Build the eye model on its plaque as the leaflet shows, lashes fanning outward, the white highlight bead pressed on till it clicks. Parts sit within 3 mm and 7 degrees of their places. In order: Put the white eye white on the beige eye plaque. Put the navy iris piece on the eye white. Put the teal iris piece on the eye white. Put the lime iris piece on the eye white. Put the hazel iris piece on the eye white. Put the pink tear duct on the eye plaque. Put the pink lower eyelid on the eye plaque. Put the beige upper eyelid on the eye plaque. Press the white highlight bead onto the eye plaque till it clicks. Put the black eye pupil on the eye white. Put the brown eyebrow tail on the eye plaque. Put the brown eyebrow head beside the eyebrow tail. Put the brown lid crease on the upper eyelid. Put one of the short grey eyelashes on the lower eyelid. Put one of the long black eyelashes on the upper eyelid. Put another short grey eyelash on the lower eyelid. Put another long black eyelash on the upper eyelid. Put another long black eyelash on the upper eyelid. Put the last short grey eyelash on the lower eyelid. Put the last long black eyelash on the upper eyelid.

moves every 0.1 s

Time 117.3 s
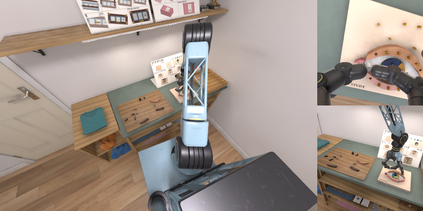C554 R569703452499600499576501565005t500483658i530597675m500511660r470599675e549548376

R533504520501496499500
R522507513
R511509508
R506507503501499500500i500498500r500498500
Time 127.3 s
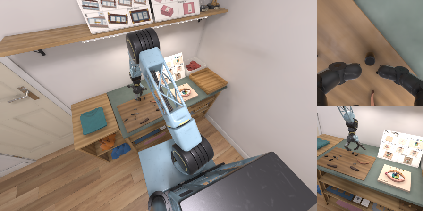C554 R459708429500600500527500596026t500474658i530625657m500523660r470625657e492550363

R500515499
R500514500
R500510500
R500506500
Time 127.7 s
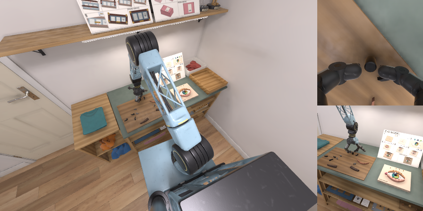C554 R459713429500600500527500596026t500474658i530625657m500523660r470625657e490553365

hold
hold
hold
Rt500504500m500497500
R500500501t500505500m500495500
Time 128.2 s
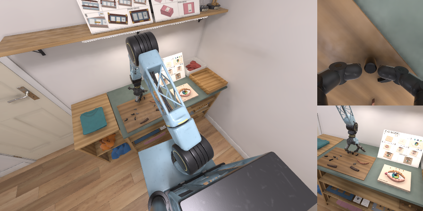C554 R459714429500600500527500596025t500475658i530625657m500523660r470625657e490554365

Rt500505500m500495500
Rt500504500m500495500
R500499500t500503500m500495500
Rt500499499m500498499
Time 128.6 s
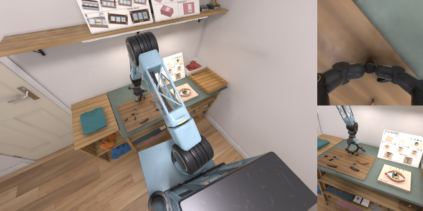C554 R459714429500600500527500596015t500479658i530625657m500517661r470625657e490554365

R500499500t500501498i500496503m500496497r500498502
R500499499i500494505r500496504
R500496500t500504498i500493506m500495498r500495505
R501492500i500493506r500494505
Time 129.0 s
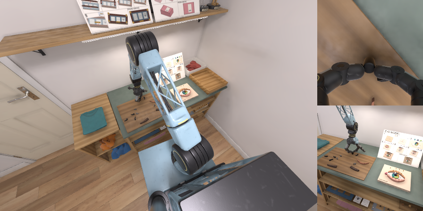C554 R459713429500600500527500596015t500479657i530618662m500516659r470621661e490553365

R501484500t500505498i500492506m500494498r500495504e507489495
R503477500m500493497r500496503
R508473502t500506498i500495503m500491496r500498501
R517476504i500494504r500499500
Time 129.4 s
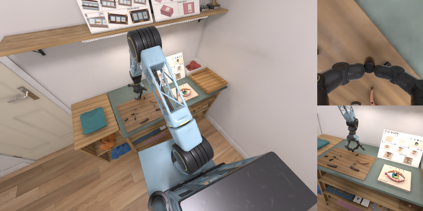C554 R461704429500600500527500596014t500479658i530611668m500516660r470611668e494548362

R531485507t500507497i500493504m500490495r500500499
R544493508i500493504m500489494r500502499
R555498510t500508496i500494503m500488494r500503498
R560499512i500493504m500487494r500502498
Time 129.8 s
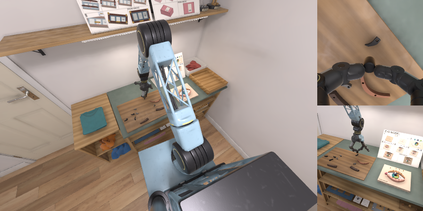C554 R479701433500600500527500596014t500479658i530603672m500516660r470608670e503543363

R564500513500501500500i500493504r500501499
R565500513
R565500512t500509495i500496502r500503498
R565500513
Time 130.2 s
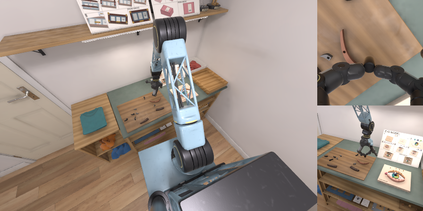C554 R505701438499600500528500596014t500479658i530596676m500516660r470605672e518541367

R564500513500501499500
R564500513
R564500512
R565500513
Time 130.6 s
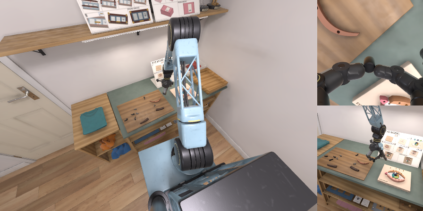C554 R531701443500600500529500596014t500479658i530596676m500516660r470605672e532542371

R565500513500501500500
R565499513
R565500512
R564500512
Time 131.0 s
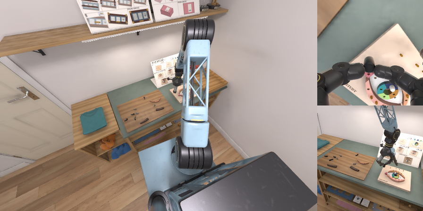C554 R553701448500600500529500596014t500479658i530596676m500516660r470605672e548544373

R561501511
R557499511501501500500e536509503
R547500509
R535500507
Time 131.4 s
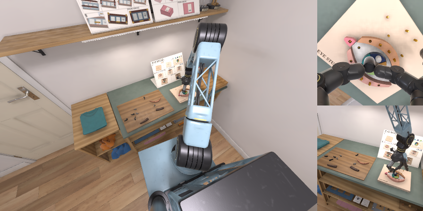C554 R578701452499600500530500595014t500479658i530596676m500516660r470606672e562547375

R520501504
R510502502
hold
R501501501
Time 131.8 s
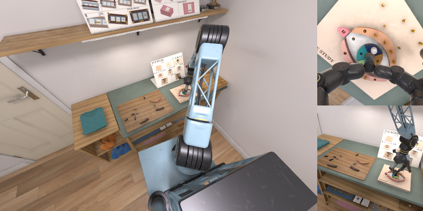C554 R582702453500600500530500595014t500479658i530596676m500516660r470606672e565549375

R500500500
hold
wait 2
R500501500
R500503500
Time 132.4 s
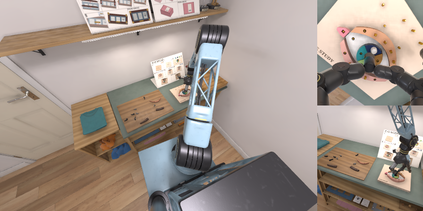C554 R582702453500600500530500595014t500479658i530596676m500516660r470606672e565549375

R500504500500500499500
R500504500
R500504500
R500505500
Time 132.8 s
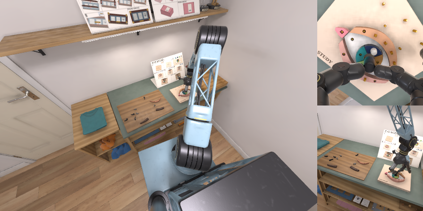C554 R582704453501600500530500595014t500479658i530596676m500516660r470606672e564550376

R500506500
R500506500
R500505500
R500505500
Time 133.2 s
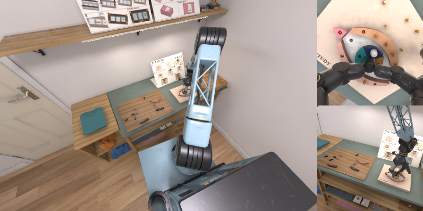C554 R582706453501600500530500595014t500479658i530596676m500516660r470606672e565551377

R500505500
R500505500
R500505499
R500505499
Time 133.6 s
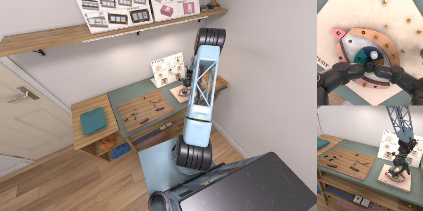C554 R582708453501600500530500595014t500479658i530596676m500516660r470606672e565553378

R500505499
R500505500
R500505500
R500504500
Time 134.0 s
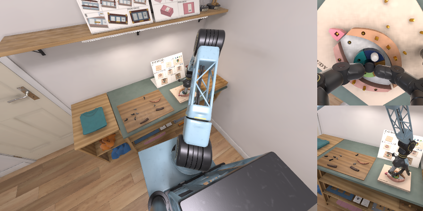C554 R582710453501600500530500595014t500479658i530596676m500516660r470606672e565554379

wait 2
Rt500507496i500499500m500489494r500502499
Rt500503499m500496498r500501500
Rt500499500i500501500m500501500
Ri500501500
Rt500498500
Rm500502500
Rt500497500m500503500
Ri500507497m500504500r500505497
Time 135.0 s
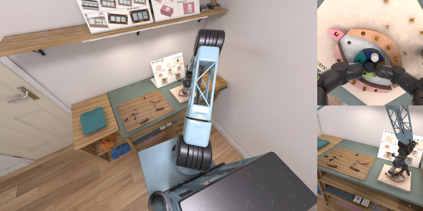C554 R582711453501600500530500595018t500477658i530596676m500518660r470605672e565554379

Rt500499500i500516491r500508495
Ri500516490r500514490
R500499500i500514491
R500496500i500513490r500509493
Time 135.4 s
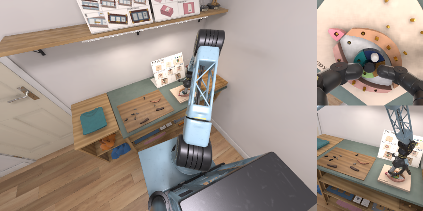C554 R582711453501600500530500595022t500476658i530613666m500521661r470616665e565554379

R499493500i500511491r500508493
R496489497500496500500i500505496r500505496
R491488493500491500500i500505496r500504496
R483491485500481500500i500505496
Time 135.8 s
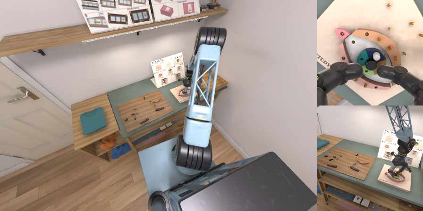C554 R581707452501600500527499596022t500476658i530621661m500521661r470622659e565551377

R474496478500472500500r500502498
R465499471500463500500
R460499467500457500500
R457499465500454500500
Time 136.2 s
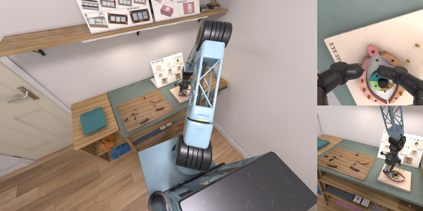C554 R568706441501600501477499597022t500476658i530624657m500521661r470625657e564544372

R456500464499453500500
R456500463499453500500
R456500464499453500500
R457500464500453500500
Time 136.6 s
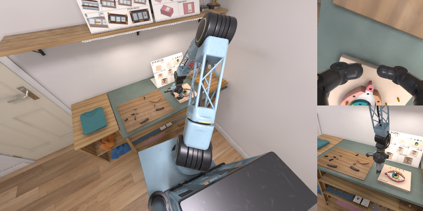C554 R550706427501600501422500562022t500476658i530624657m500521661r470625657e562538367

R456500464499453501500
R456500463499453501500
R456499464499453500500
R456500464500453500500
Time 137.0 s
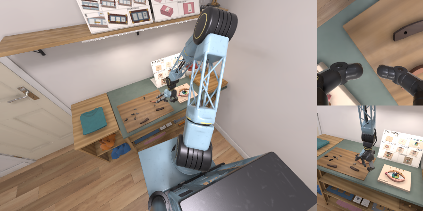C554 R533706412500600501400500500022t500476658i530624657m500521661r470625657e558535364

R456500464500453500500
R457500463500454501500e491497499
R456499464499454500500e490499500
R456500464499453500500
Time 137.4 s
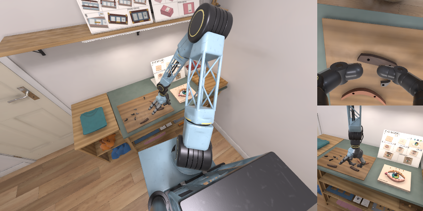C554 R515706397500600501421500439022t500476658i530624657m500521661r470625657e553533363

R456500464499453500500
R456500463500453501500
R457500464500453501500
R456500464500453500500
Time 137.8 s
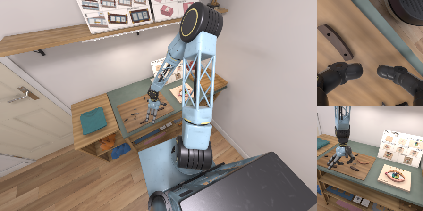C554 R497706383500600501477500403022t500476658i530624657m500521661r470625657e545533364

R456500464500454500500
R458500465500456500500
R462500467499459500500
R470503474499467500500
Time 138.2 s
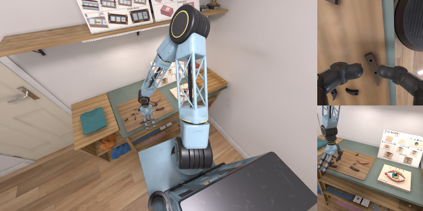C554 R481706369501600500538500408022t500476658i530624657m500521661r470625657e536535365

R477506481500476501500
R487509489500486501500
R494509495
R499506499499499500500
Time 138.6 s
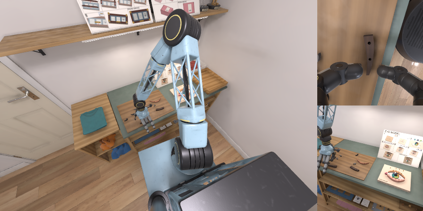C554 R474708364500600500559500419022t500476658i530624657m500521661r470625657e530539368

hold
R500500500500500500500
hold
hold
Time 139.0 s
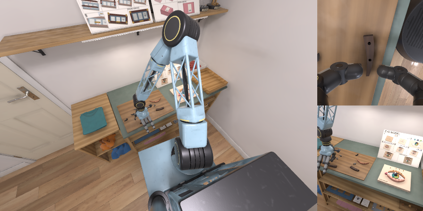C554 R474710363500600500559500419022t500476658i530624657m500521661r470625657e530539368

R500501500
R500503500e501504504
R500508501
R500512501
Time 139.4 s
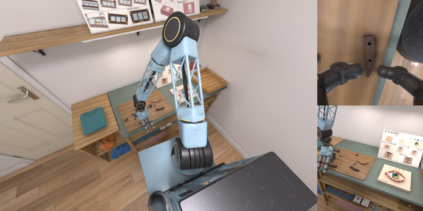C554 R474711364500600500559500419022t500476658i530624657m500521661r470625657e530541370

R500515500
R500514499
R501510500
R500506500
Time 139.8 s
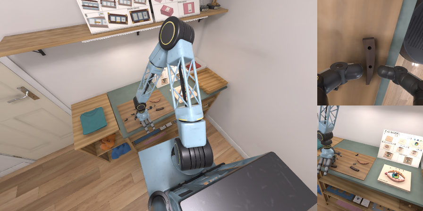C554 R474716364500600500559500419022t500476658i530624657m500521661r470625657e526544372

hold
hold
hold
Rt500502500m500498500
R501500499t500505500m500494500
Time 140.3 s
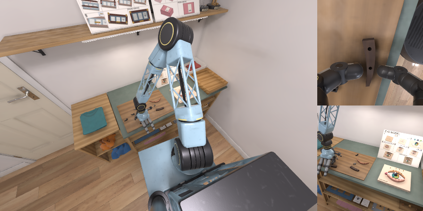C554 R474717364500600500559500419021t500476658i530624657m500521661r470625657e526545372

Rt500505500
Rt500504500m500494500
R500499500t500504500m500494500
Rm500494500
